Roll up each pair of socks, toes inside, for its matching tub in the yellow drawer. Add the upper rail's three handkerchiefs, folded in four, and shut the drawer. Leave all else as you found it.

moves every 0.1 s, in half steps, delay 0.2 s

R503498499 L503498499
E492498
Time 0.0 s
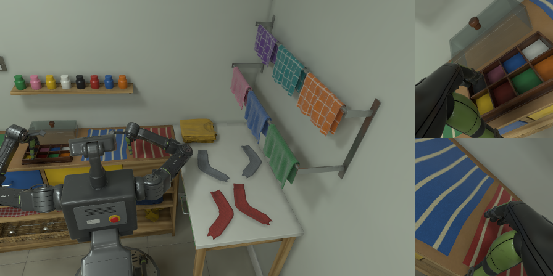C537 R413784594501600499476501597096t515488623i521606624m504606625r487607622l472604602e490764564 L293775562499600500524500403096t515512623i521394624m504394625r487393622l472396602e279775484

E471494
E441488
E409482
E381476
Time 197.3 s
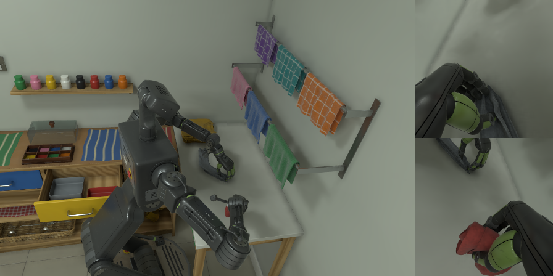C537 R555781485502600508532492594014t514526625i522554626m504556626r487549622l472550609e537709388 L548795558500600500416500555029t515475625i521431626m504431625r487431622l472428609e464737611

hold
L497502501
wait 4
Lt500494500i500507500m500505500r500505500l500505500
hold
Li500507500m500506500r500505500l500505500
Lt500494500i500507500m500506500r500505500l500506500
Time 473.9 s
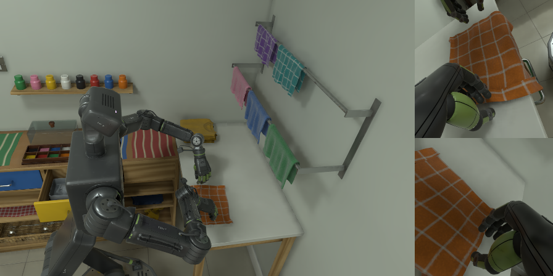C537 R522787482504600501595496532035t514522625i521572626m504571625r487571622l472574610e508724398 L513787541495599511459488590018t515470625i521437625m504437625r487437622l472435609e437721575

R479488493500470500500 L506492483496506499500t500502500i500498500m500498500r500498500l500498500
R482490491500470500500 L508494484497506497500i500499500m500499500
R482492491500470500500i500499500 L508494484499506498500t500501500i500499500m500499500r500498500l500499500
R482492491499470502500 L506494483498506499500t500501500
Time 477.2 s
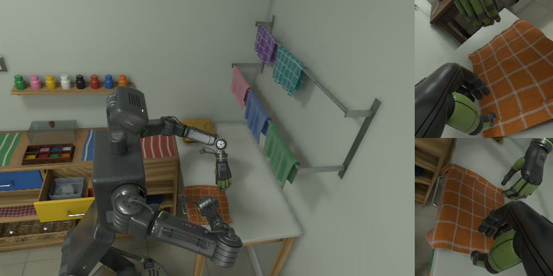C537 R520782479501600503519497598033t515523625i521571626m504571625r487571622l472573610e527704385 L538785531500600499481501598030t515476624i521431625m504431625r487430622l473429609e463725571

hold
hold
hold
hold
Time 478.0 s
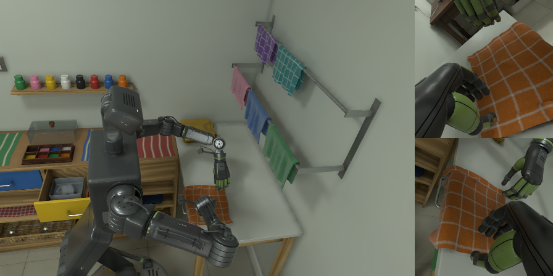C537 R519781479501600503519497598033t515523625i521571626m504571625r487571622l472573610e527704385 L537785530500600499481501598030t515476624i521431625m504431625r487430622l473429609e464725570

L523512452498504499500
L521510452
L517510457
L509504473501502498500
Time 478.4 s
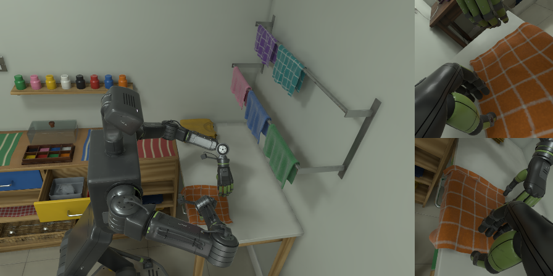C537 R519782479501600503519497598033t515523625i521571626m504571625r487571622l472573610e527703385 L542787521500600497483503599031t515476624i521430625m504430625r487430622l473428609e470728564

L503500490
hold
hold
L499508502
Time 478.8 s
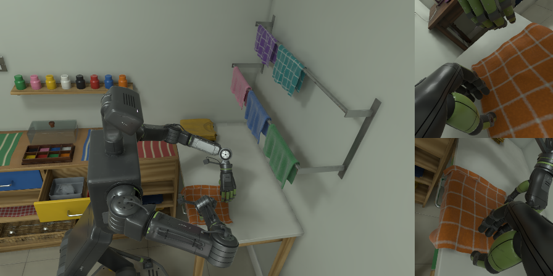C537 R519782479501600503519497598033t515523625i521571626m504571625r487571622l472573610e527704385 L545789515501600497485503599031t515476624i521430625m504430625r487430622l473428609e473729560

L503520503
L505526503498500501500
L505522503
L502512501
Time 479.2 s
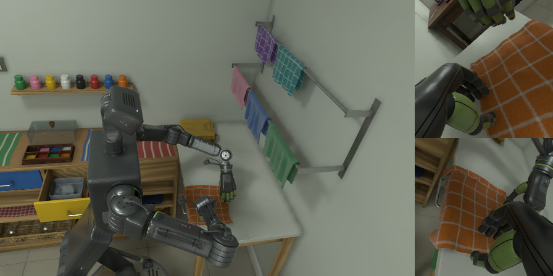C537 R519782479501600503519497598033t515523625i521571626m504571625r487571622l472573610e527704385 L545792516501600497485503599031t515476624i521430625m504430625r487430622l473428609e474730559

hold
hold
R498498499 L498498499
L498500499
L499500498
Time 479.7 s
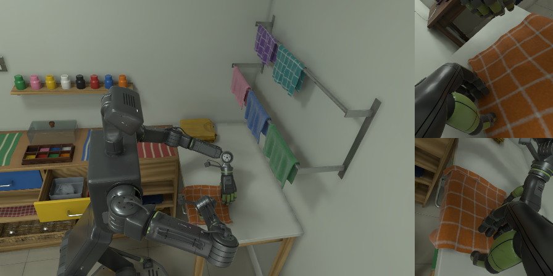C537 R519782479501600503519497598033t515523625i521571626m504571625r487571622l472573610e527704385 L546795516500600496485504599031t515476624i521430625m504430625r487430622l473428609e475731557

L499502498
hold
L496502499
Lt500501500
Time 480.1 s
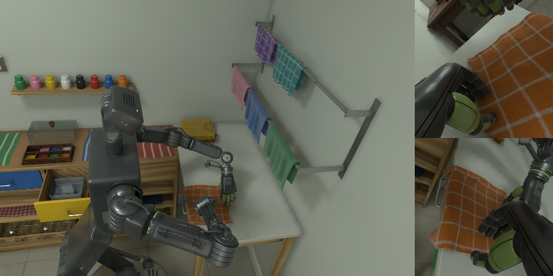C537 R519782479501600503519497598033t515523625i521571626m504571625r487571622l472573610e527703385 L547795516500600496485504599031t515476624i521430625m504430625r487430622l473428609e475732556

Lt501501500
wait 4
L498500499
hold
hold
Lt501501501
hold
hold
L496502499t501502500
Lt500494500i500505500m500505500r500505500l500505500
hold
Li500505500m500505500r500506500l500505500
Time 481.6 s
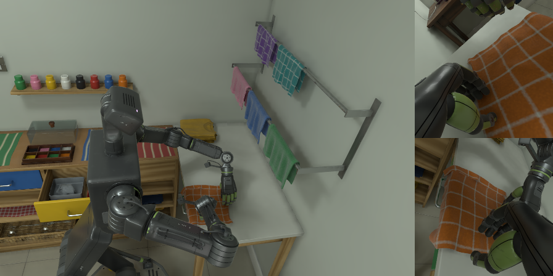C537 R519782479501600503519497598033t515523625i521571626m504571625r487571622l472573610e527703385 L547795516500600496485504599031t515476625i521430625m504430625r487430622l473428609e475732556

L496500499t500494500i500505500m500506500r500506500l500505500
Lt500494499i500505500r500506500l500505500
Lt500493500i500505500m500506500r500506500l500505500
Lt500494500i500506500m500506500r500506500l500505500
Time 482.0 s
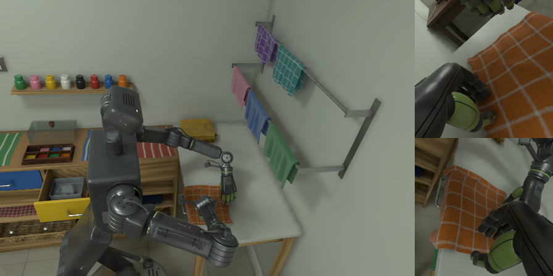C537 R519782479501600503519497598033t515523625i521571626m504571625r487571622l472573610e527703385 L546795516500600496485504599020t515471625i521436626m504436626r487437622l473434609e475732556

Lt500494500i500506500m500506500r500506500l500505500
L499502498t500493500i500506500m500506500r500506500l500505500
Lt500493499i500506499m500506499r500506500l500505500
Lt500492499i500506499m500506499r500506500l500505500
